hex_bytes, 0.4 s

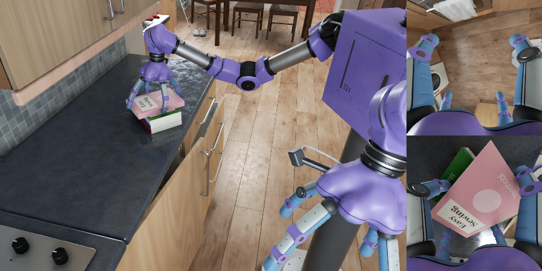R -199 655 1134, -11 99 -7, 53 0 -85, 140, tips 0 -82 179, 118 0 176, 0 77 179, -115 0 177. L 206 467 297, -27 95 -18, -36 7 93, 195, tips 0 110 179, 110 0 179, 0 -110 179, -110 0 179. Camera 740, 0 59 81, 100 0 0

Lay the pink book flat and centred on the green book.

7FE80080A7F680B80C2F18007B37F592780074A7FF8858016C6800742800800800800800800000800800800800800800800800800800800800
